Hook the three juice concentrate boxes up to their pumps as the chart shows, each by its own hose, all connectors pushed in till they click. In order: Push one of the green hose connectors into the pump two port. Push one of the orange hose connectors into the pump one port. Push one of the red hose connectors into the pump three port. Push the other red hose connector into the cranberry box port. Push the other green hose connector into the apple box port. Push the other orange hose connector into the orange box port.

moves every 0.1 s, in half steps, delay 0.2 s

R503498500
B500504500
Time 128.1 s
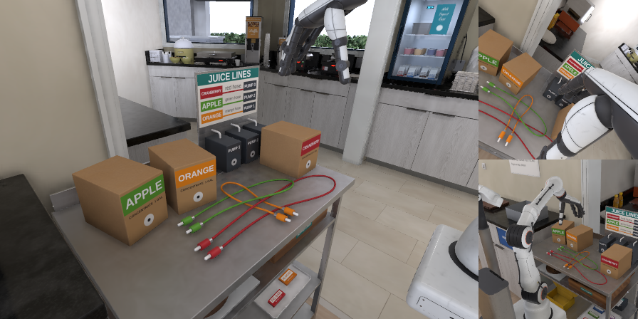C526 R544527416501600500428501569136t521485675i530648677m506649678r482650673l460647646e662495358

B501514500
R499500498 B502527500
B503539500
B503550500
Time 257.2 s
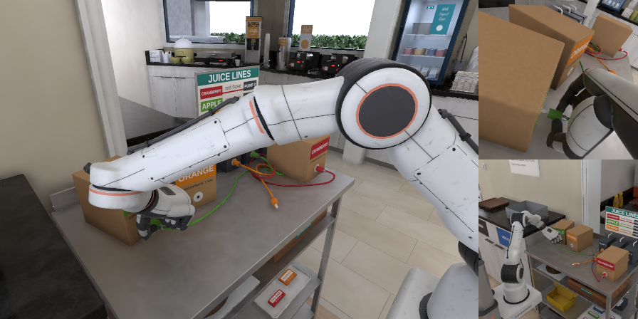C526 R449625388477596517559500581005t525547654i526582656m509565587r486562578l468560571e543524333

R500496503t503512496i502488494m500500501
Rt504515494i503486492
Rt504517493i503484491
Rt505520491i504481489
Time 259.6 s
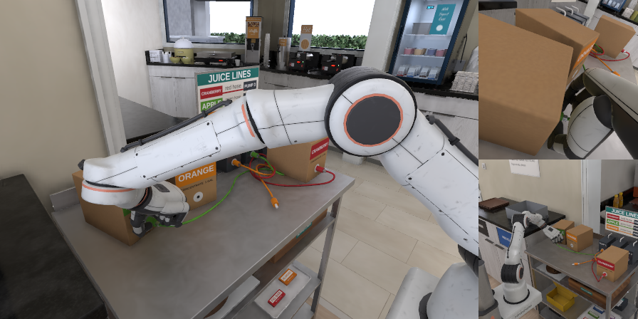C526 R446624390476596518559500581011t523544653i525589656m509564590r486561580l468559573e541527334

R523448490506482498500i500499500m500500508r500497509l501499507
R525458490509466495500i500499500r500499507l501499506
R527472492512450496500m500501503r500499507
R528484493513440497500r500500503l501500503
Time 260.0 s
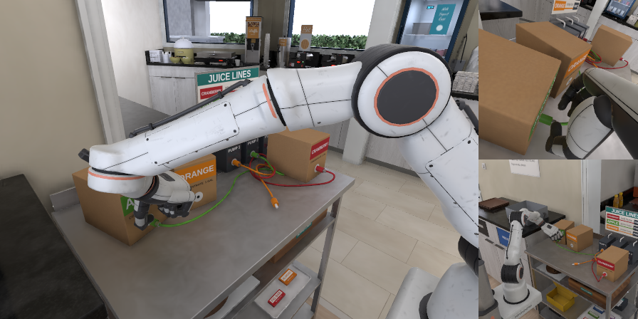C526 R450614387475595518547495588015t524541654i524592656m509562604r486557590l469555582e550517331

R532490495512436499500r500500502
R536490497508434501500m500500501
R543492507505434503500
R554494516502436503500
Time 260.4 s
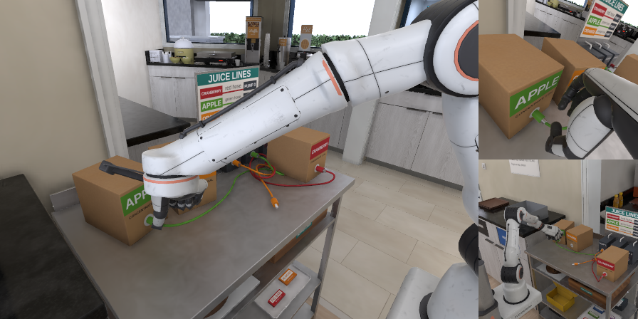C526 R455612386470594514507488599015t524541654i524592656m509562605r486557594l470555584e563507330

R564498529498442504500
R571500541495446507500
R570502547495456507500
R563502544494470505500
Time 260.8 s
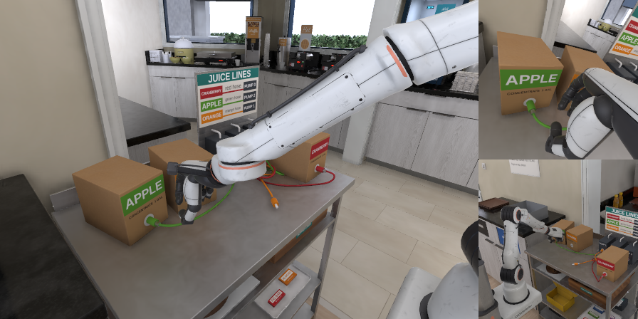C526 R467612391464593497458486590015t524541654i524592656m509562605r486557594l470555585e587498333

R559504543493476501500
R562506550494474502500
R574508561491468502500
R584508571488464501500
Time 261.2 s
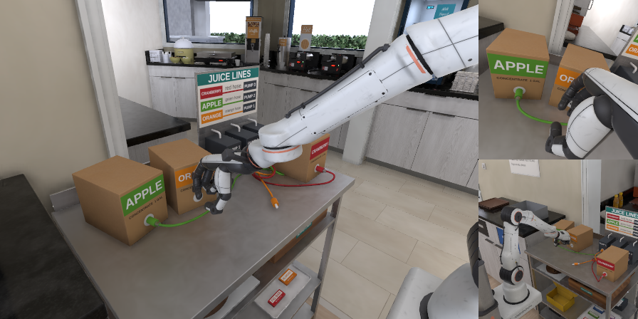C526 R480613400465592485439489578015t524541654i524592656m509562605r486557594l470555585e593497336

R589510575487458500500
R589508575490454500500
R591510576490450497500
R591510576492444496500
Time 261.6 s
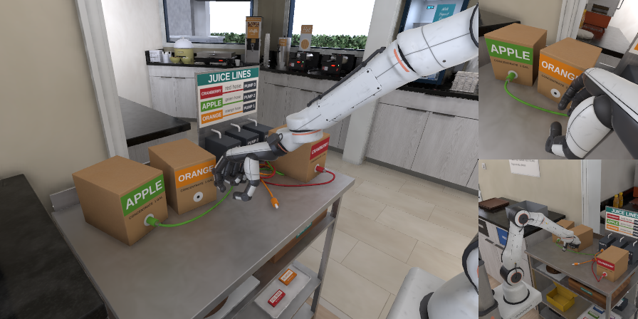C526 R496614413470591470420493560015t524541654i524592656m509562605r486557594l470555585e593498345

R587510574495440494500
R580508569498440491500
R571512558501444489500
R564520552506446488500
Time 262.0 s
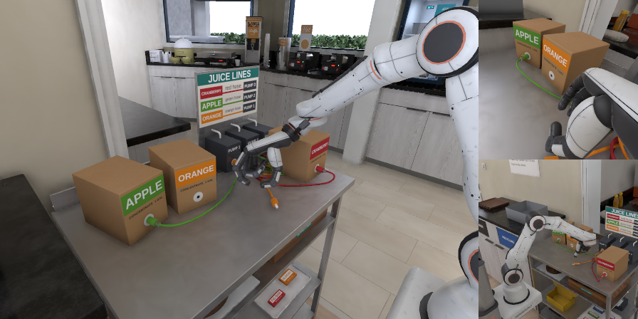C526 R516616428488590458402498522015t524541654i524592656m509562605r486557594l470555585e591508367

R545532531505462491500
R521542511502480493500
R506530498
R500512497
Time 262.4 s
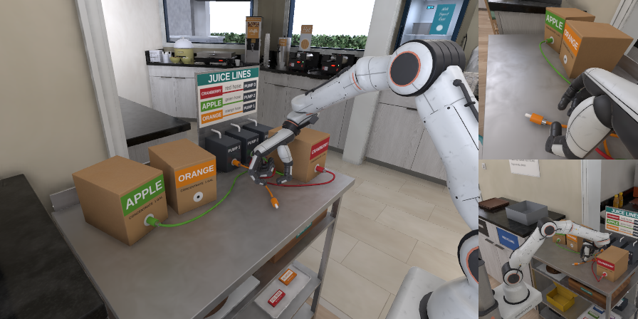C526 R529621437508591460401504489015t524541654i524592656m509562605r486557594l470555585e589519382

hold
hold
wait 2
R499498498
hold
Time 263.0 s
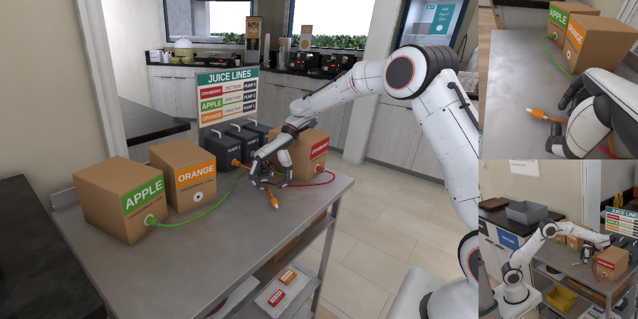C526 R529624437510591460401505488015t524541654i524592656m509562605r486557594l470555585e588521383

R500498500500498500500
hold
hold
R503504475
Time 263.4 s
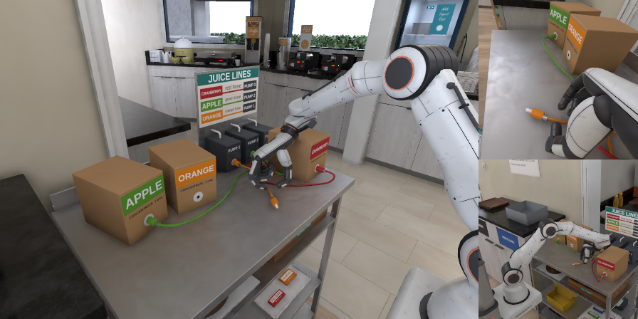C526 R529624437510591460401505487015t524541654i524592656m509562605r486557594l470555585e588522384

R505512455500502500500
R503520452503502500500
R502524460
R501526476
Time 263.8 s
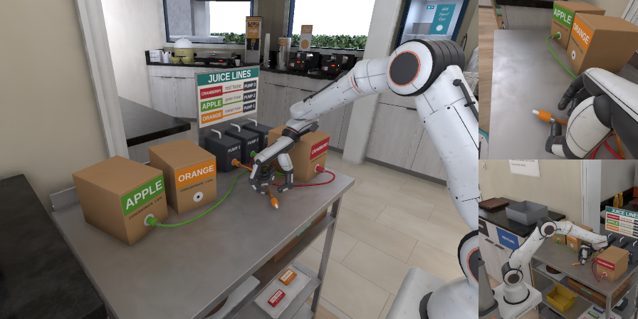C526 R530626431510591460401505488015t524541654i524592656m509562605r486557594l470555585e588519381

R501524489
R502514496
hold
hold
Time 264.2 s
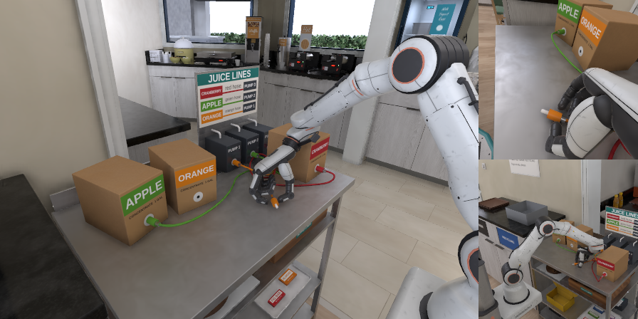C526 R530632427510591461401505488014t524541654i524592656m509562605r486557594l470555585e588518380

Rt501505500i501496500
hold
Ri500496500
Rt500502500i500496500
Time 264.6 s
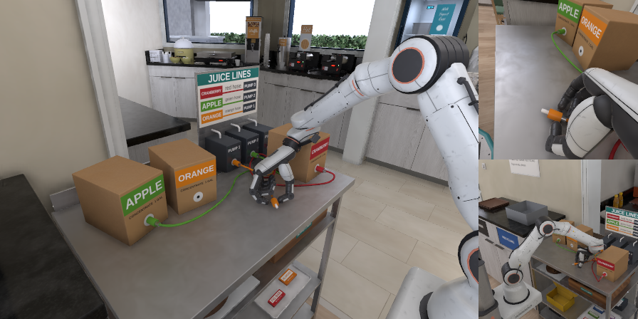C526 R530632427510591461401505488010t524545654i525589656m509562605r486557594l470555585e588518379

Ri500496500
Rt500502500i501496500
Rt500503500i501496500
Rt500503499i500497499m500500499r500500499
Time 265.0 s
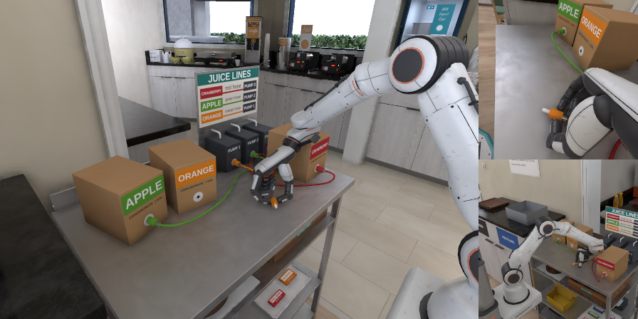C526 R530632427510591461401505488006t525547654i525586656m509562605r486557594l470555585e588518379

Rt501512494i501489494m500500496r500500496l500501497
Rt502520490i503481489m500499495l501500496
Rt503522489i504480488m500500495r500500496l501501496
Rt503522490i504479489m500500495r500500496l501501496
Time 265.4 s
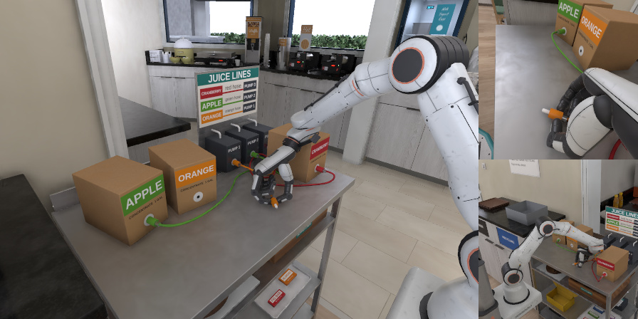C526 R530632427510591461401505488003t524549654i525584655m509562603r486557592l470556583e588518379

Rm500500496r500500496
Rm500500496r500500496l500501497
Rt503523489i501478488m500500496r499501496l500501497
hold
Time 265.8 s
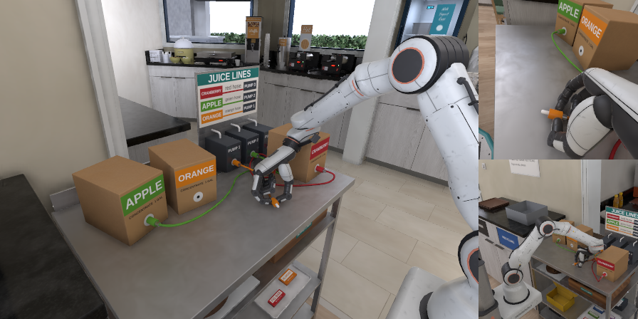C526 R530632427510591461401505488001t524550654i530583656m509562597r486557587l470557578e588518379

R502496499m500500496r500501496l500501497
R502490499
R499478496500504500500i504477487m500501497r500501497l500501497
R493462491498510501500
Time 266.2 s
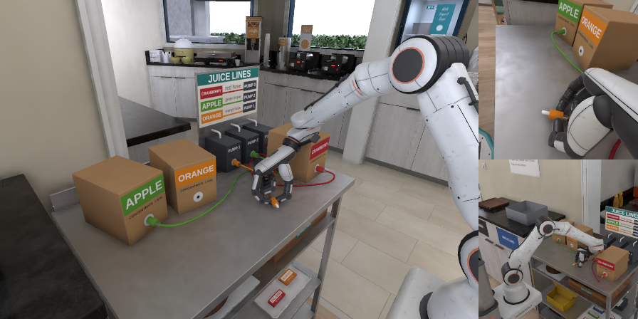C526 R530632427510591461401505488001t522550654i526583656m509562592r486558583l469558575e588518379

R481462476497524502500m500502498r499502498
R468474459497544502500
R455482443498558504500
R448482437498564504500
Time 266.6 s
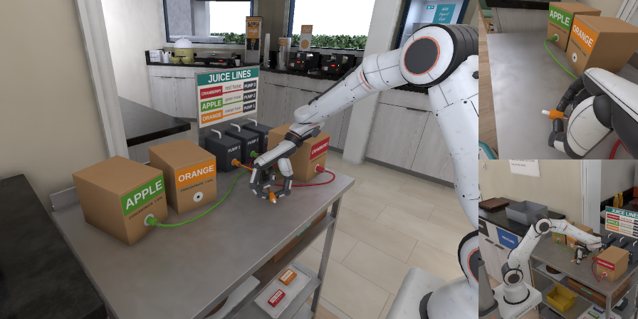C526 R527625423503591458400504501002t522549654i526583656m509564590r486560580l469559573e590513375

R449482436500566503500
R452482439504568502500
R462484449506568501500
R473488460506568501500
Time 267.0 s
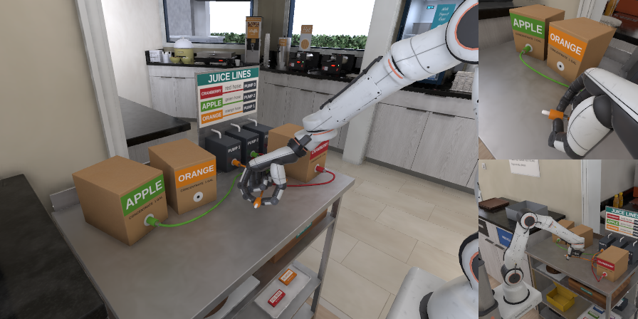C526 R513621409479590462415503553003t522549654i526583656m509564589r486560580l469559572e595499349

R480492475506566501500
R482494484507564499500
R484496490506556498500
R482498494503544498500
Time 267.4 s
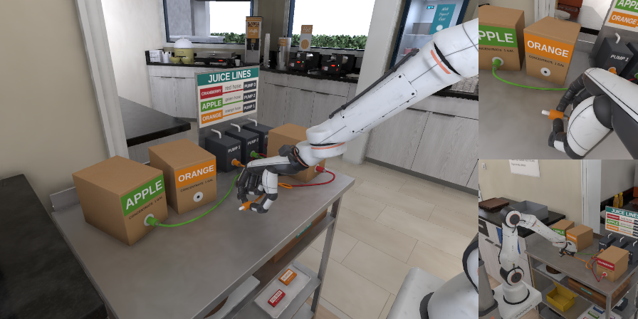C526 R508620404466591477446501584003t522550654i526583656m509564589r486560580l469559572e600495335

R479498499504534499500
R477498500504530499500
R476498501503532500500
R464500503502546499500
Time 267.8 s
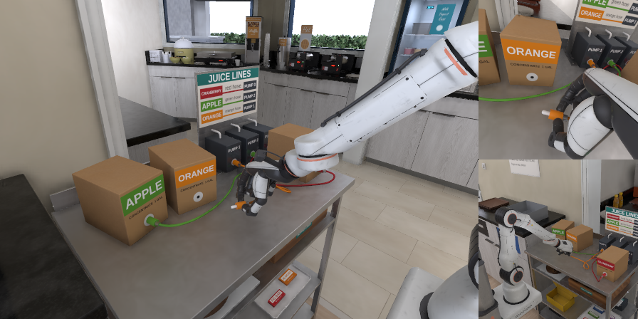C526 R503619404462592491475499597003t522550654i526583656m509564589r486560580l469559572e602495330

R451500503503558498500
R446500502503564498500
R447502501502568499500
R453502502500566500500
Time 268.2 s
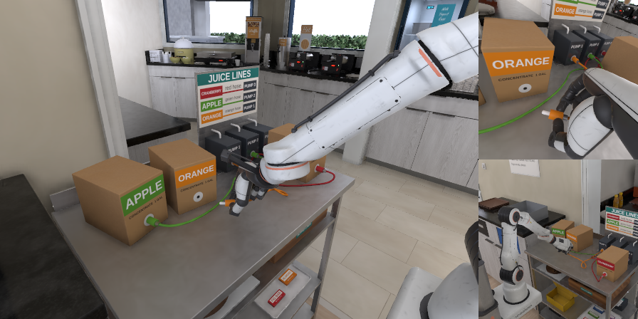C526 R495619406462592508512497599003t522550654i526583656m509564589r486560580l469559572e594496332

R453502502500566503500
R457506503498564504500
R462512504497558505500
R472524507498542504500
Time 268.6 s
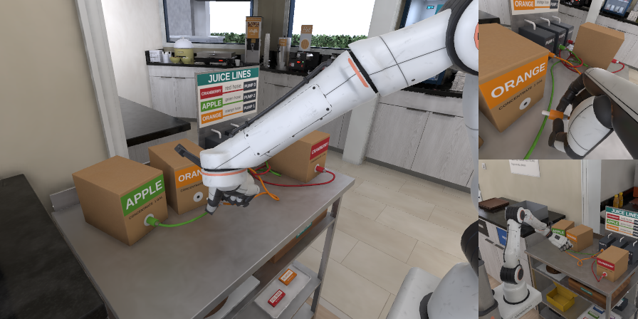C526 R485619407469592526558497581002t522550654i526583656m509564589r486560580l469559572e573503335

R481534508498524504500
R492524506
hold
R503498500
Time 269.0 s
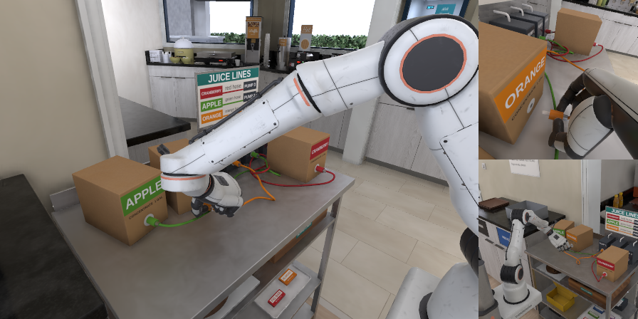C526 R480625409475591532578500562002t522550654i526583656m509564589r486560580l469559572e558512338

R503498500500500500500
hold
hold
hold
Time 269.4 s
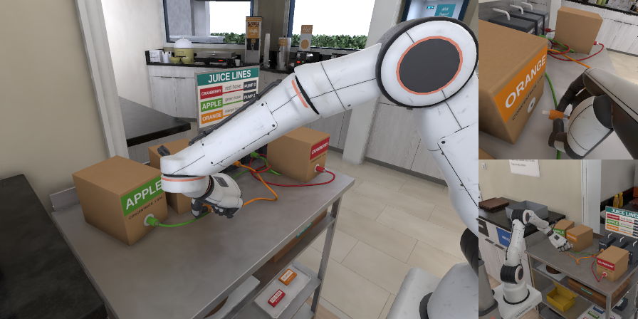C526 R480625409474591532578500563002t522550654i526583656m509564589r486560580l469559572e557513339

hold
hold
R506498501
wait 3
R495496507500508500500
R490494513499516498500
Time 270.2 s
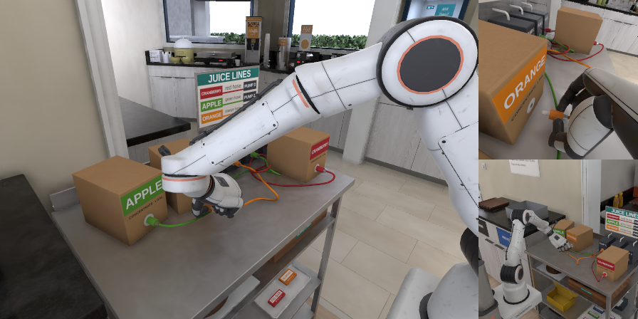C526 R480625409474591532578500563002t522550654i526583656m509564589r486560580l469559572e557513339

R488494517498518497500
R488494517498518497500
R490496516499512498500
R490498516500506500500
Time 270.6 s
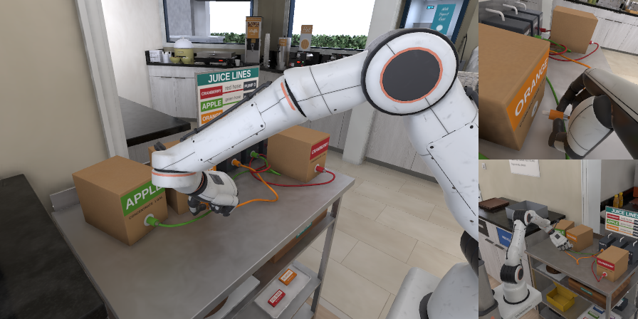C526 R478625411479592533583499555002t522550654i526583656m509564589r486560580l469559572e553517341

R493498513
R493498511
hold
R500496503
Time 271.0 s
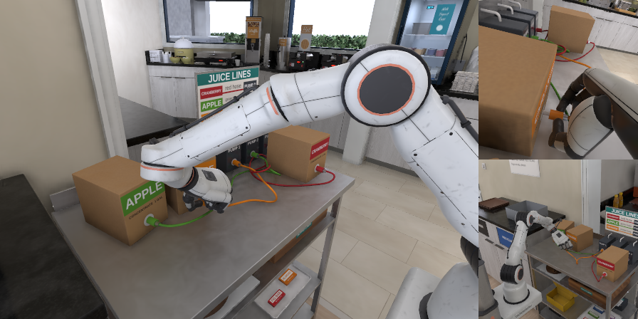C526 R476625414482592533586499550002t522550654i526583656m509564589r486560580l469559572e549521343

hold
hold
R500496503
R498496504500500503500
R493496511496500508500
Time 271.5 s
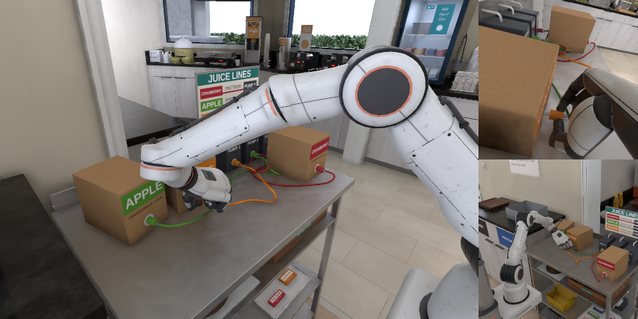C526 R475625415481592534586499550002t521550654i526583656m509564589r486560580l469559572e549521343

R488496514493500511500
R484494515502500496500
R481492515514498482500
R483496514508498491500
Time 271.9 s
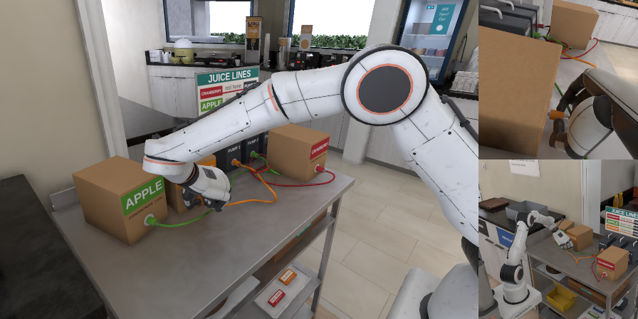C526 R474624417480592532587502550002t520550654i525583656m509564589r486560580l469559572e549522344

R487496510499498506500
R492494509496498508500
hold
hold
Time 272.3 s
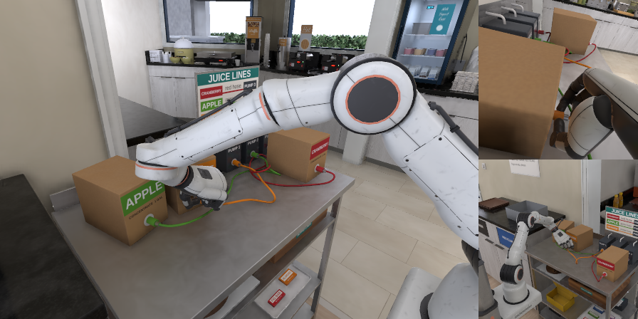C526 R473624417482592534587499549002t520550654i525583656m509564589r486560580l469559572e547524345

R493496508i505477487r500501499
R495496507t506514493i503485491m500499503r500500502l501499502
R497496502t504497499i500502498m500499508r500499505l501499505
R498496501t503485502i498514500m500498514r500497511l502496509
R502494499t503483503i498516501m500499512r500498508l501497509
